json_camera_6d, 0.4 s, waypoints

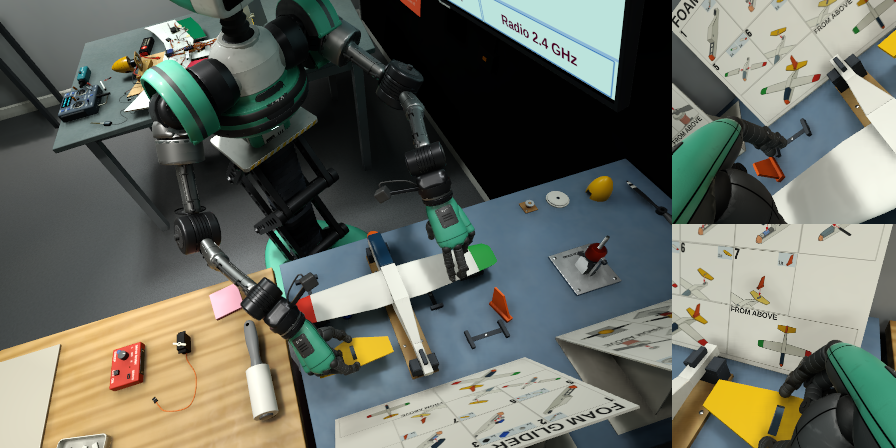R 31 265 775, 67 28 69, 29 76 -59, 26, tips 15 17 124, 15 73 125, 6 44 70, -10 41 62, -21 40 56. L 233 66 816, 21 55 81, -32 -74 59, 94, tips 15 8 124, 24 -102 126, 6 -101 125, -10 -40 66, -21 -39 59. Base. Camera 861, -14 -59 -79
{"right": {"position": [0.031, 0.265, 0.775], "rotation": [0.684, -0.589, -0.430, 0.286, 0.759, -0.586], "gripper": 0.026, "thumb": [0.015, 0.017, 0.124], "index": [0.015, 0.073, 0.125], "middle": [0.006, 0.044, 0.070], "ring": [-0.010, 0.041, 0.062], "little": [-0.021, 0.040, 0.056]}, "left": {"position": [0.233, 0.066, 0.816], "rotation": [-0.922, 0.388, -0.020, -0.324, -0.738, 0.592], "gripper": 0.094, "thumb": [0.015, 0.008, 0.124], "index": [0.024, -0.102, 0.126], "middle": [0.006, -0.101, 0.125], "ring": [-0.010, -0.040, 0.066], "little": [-0.021, -0.039, 0.059]}, "base": [0.000, 0.000, 0.000]}

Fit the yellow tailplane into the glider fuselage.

{"right": {"position": [0.072, 0.256, 0.752], "rotation": [0.677, -0.571, -0.464, 0.257, 0.775, -0.578], "gripper": 0.025, "thumb": [0.015, 0.018, 0.124], "index": [0.015, 0.072, 0.125], "middle": [0.006, 0.044, 0.070], "ring": [-0.010, 0.041, 0.063], "little": [-0.021, 0.040, 0.056]}, "left": {"position": [0.233, 0.066, 0.816], "rotation": [-0.922, 0.387, -0.021, -0.323, -0.738, 0.592], "gripper": 0.094, "thumb": [0.015, 0.007, 0.124], "index": [0.024, -0.102, 0.126], "middle": [0.006, -0.101, 0.125], "ring": [-0.010, -0.040, 0.065], "little": [-0.021, -0.039, 0.059]}, "base": [0.000, 0.000, 0.000]}
